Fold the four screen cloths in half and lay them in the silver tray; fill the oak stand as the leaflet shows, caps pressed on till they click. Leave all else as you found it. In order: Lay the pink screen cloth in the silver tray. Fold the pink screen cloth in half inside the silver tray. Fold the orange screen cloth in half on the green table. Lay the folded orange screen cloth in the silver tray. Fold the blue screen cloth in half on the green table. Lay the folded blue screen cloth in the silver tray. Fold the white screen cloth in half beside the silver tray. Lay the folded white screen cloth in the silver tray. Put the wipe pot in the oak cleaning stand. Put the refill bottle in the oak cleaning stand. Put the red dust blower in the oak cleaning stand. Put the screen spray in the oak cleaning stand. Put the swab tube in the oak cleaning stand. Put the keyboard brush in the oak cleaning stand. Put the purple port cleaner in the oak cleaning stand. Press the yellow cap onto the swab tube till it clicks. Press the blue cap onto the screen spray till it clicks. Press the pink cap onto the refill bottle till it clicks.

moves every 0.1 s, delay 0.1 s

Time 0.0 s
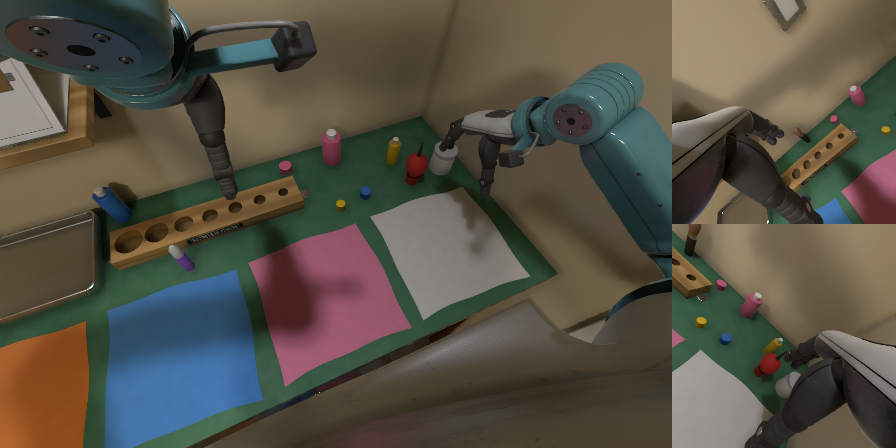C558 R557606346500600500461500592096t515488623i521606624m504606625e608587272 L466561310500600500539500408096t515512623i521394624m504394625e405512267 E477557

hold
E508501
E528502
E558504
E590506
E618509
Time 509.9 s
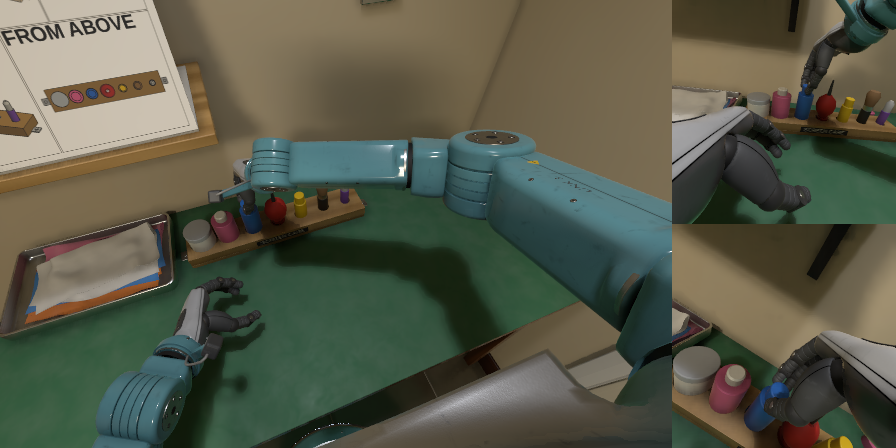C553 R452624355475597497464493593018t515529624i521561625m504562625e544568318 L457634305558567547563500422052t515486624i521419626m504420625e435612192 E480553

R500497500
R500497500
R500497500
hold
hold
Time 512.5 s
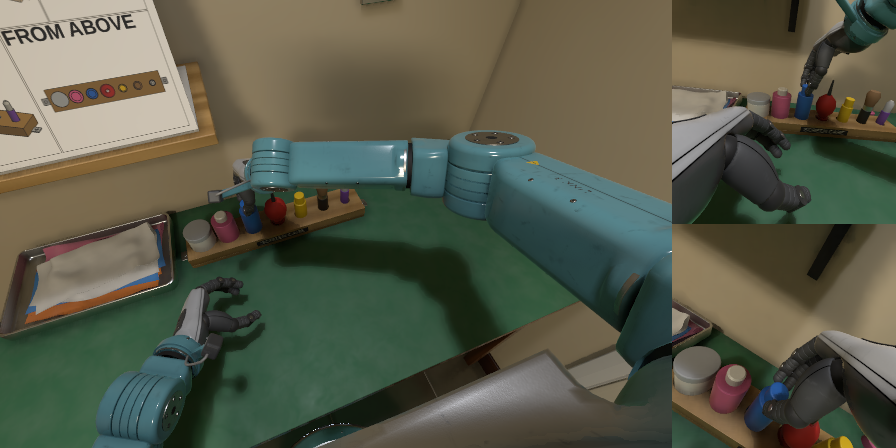C553 R452624355475597497464493593027t515524625i521566626m504566625e544569318 L457634305558567547563500422052t515486624i521419626m504420625e435612192 E480553

Rt500498500
hold
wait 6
R500499500
R500497500500500501500i500501500m500501500
R500494500
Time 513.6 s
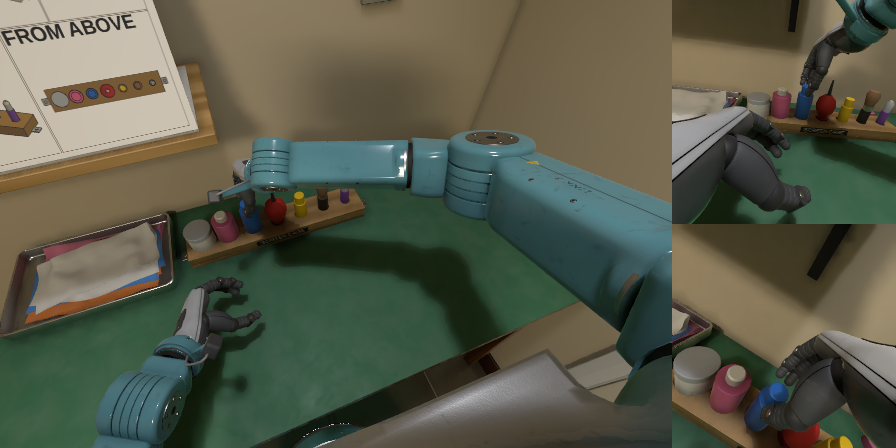C553 R452624355475597497464493593039t515520625i521573626m504573626e544569318 L457634305558567547563500422052t515486624i521419626m504420625e435612192 E480553

R500492500499500501500
R500491500499501502500
R501490501499501502500t500499500
R501490500499501502500
R502489501499501503500i500501500
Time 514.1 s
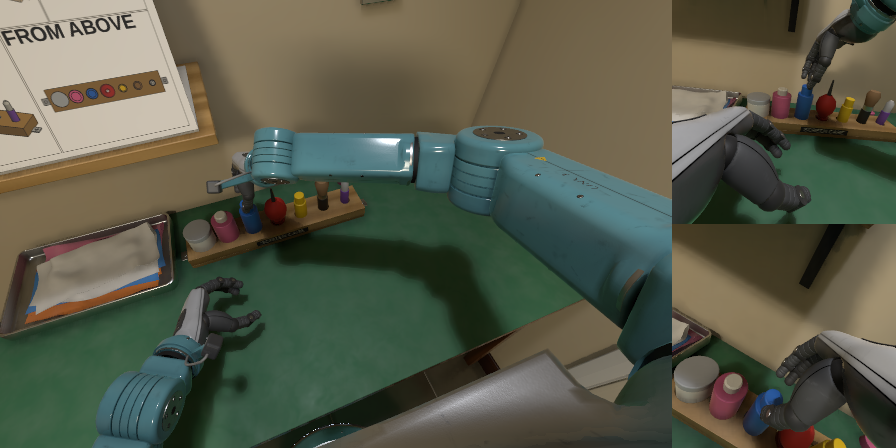C553 R452619355472596496466494594040t515519625i521574626m504574626e546567318 L457634305558567547563500422052t515486624i521419626m504420625e435612192 E480553

R505490502499502503500e509495503
R509489504499503504500m500501500
R514489507498505505500
R519489509498507506500t500499500
R521492511498508506500
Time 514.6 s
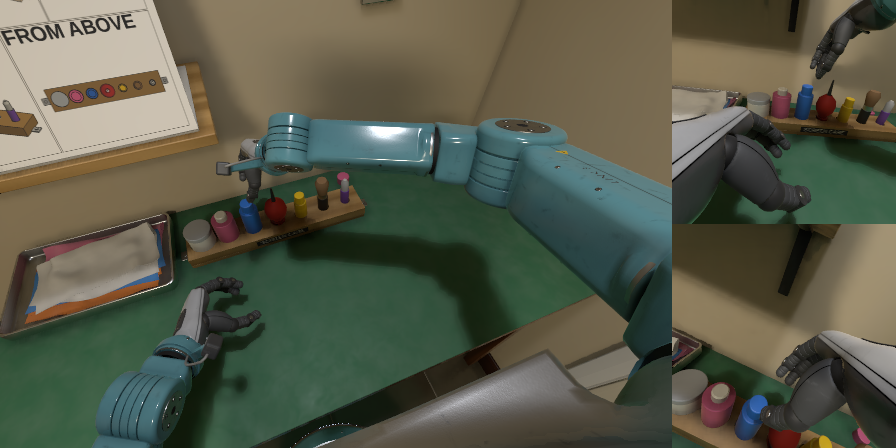C553 R457613357465593496472493596041t515519625i521575626m504575626e551566320 L457634305558567547563500422052t515486624i521419626m504420625e435612192 E480553

R521495512498507505500i500501500m500501500
R520497516499507504500
R518500520499507502500
R516503525499507502500e506496501
R516504528499506502500t500499500
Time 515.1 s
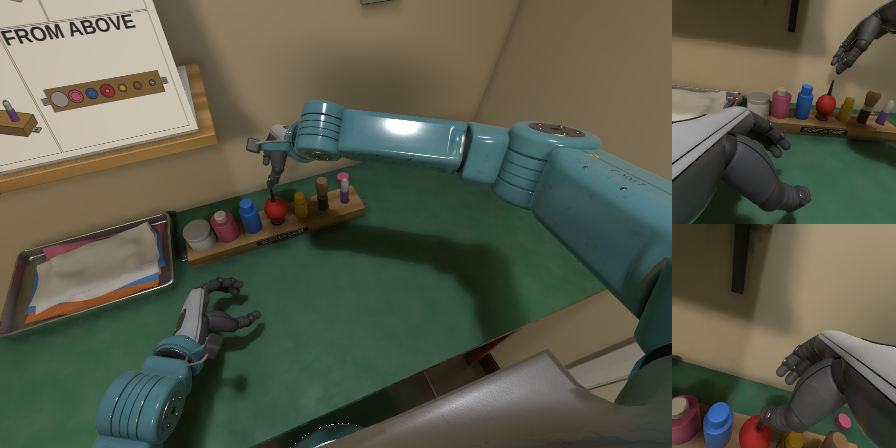C553 R467611366458591499486494599043t515518625i521576626m504576626e561567319 L457634305558567547563500422052t515486624i521419626m504420625e435612192 E480553

R517504529499506501500
R519504529499507500500
R523505527499508500500
R528506525500509500500
R532508525500509500500
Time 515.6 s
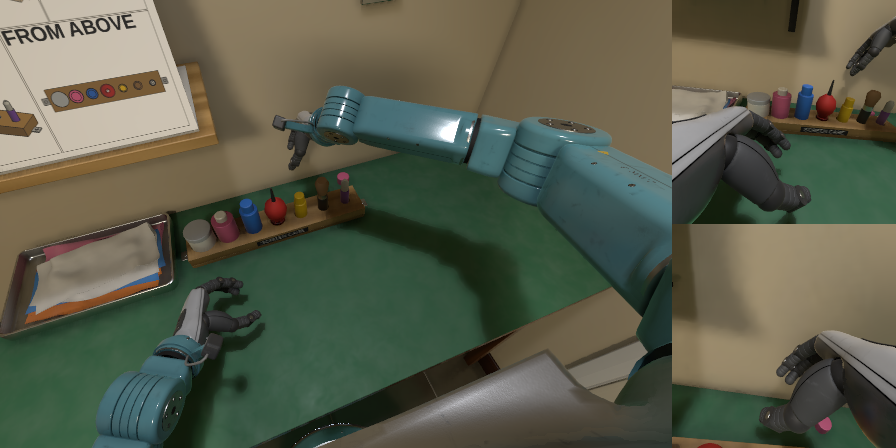C553 R478614381456590503499496600043t515518625i521576626m504576626e563565319 L458634305558567547563500422052t515486624i521419626m504420625e435612192 E480553

R534510524499509500500
R532512521499509500500e509500499
R529512519500509500500e507500499
R525513516500509500500
R522516514500509500500
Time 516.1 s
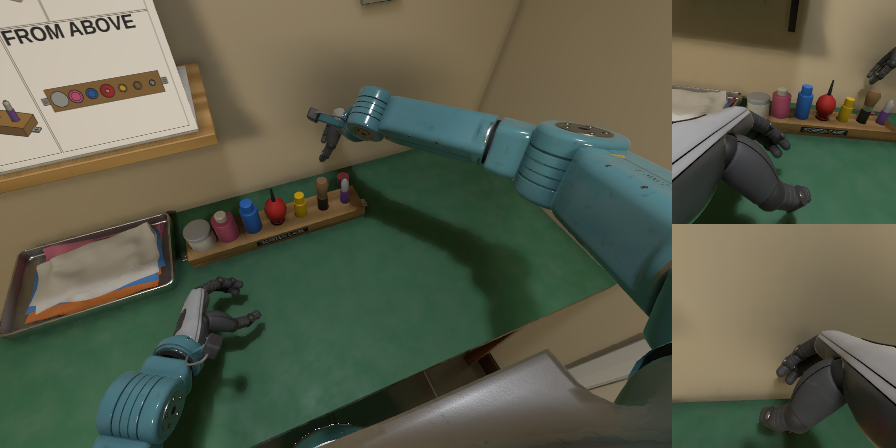C553 R494619393457590509515497599043t515518625i521576626m504576626e568566318 L457634305558567547563500422052t515486624i521419626m504420625e435612192 E480553

R520518512500508500500
R517519510501507500500
R513518508501506500500
R510517506500504500500
R505515504500502500500
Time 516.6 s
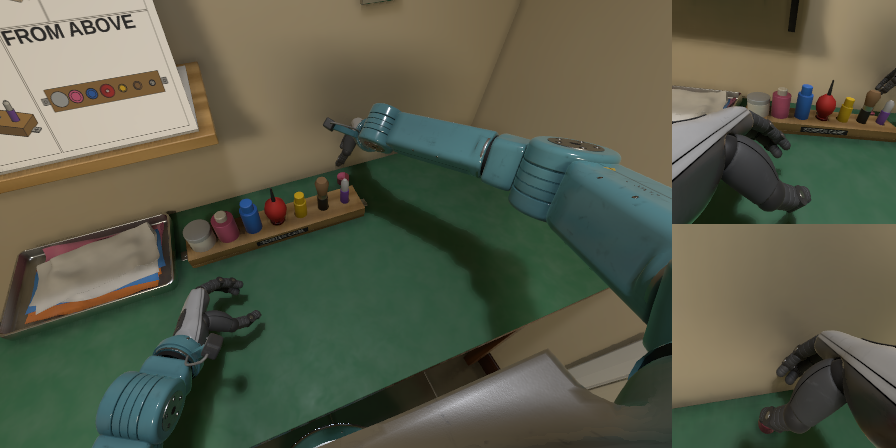C553 R504629399459590515528497596044t515518625i521576626m504576626e567570317 L457634305558567547563500422052t515486624i521419626m504420625e435612192 E480553

R503514502500502500500
R501513501
R501512501
R501512501
R501510501
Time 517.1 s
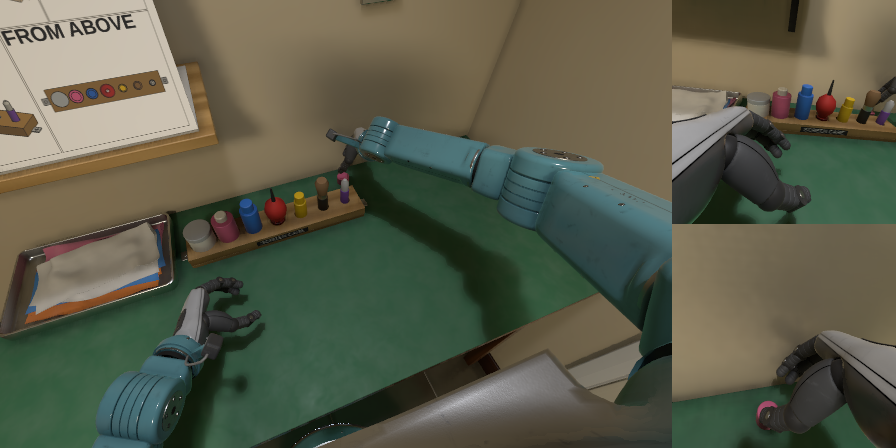C553 R505636400459590516530497595044t515518625i521576626m504576626e564573316 L457634305558567547563500422052t515486624i521419626m504420625e435612192 E480553

R500507501500501499500
R500504500
R500502500
hold
hold
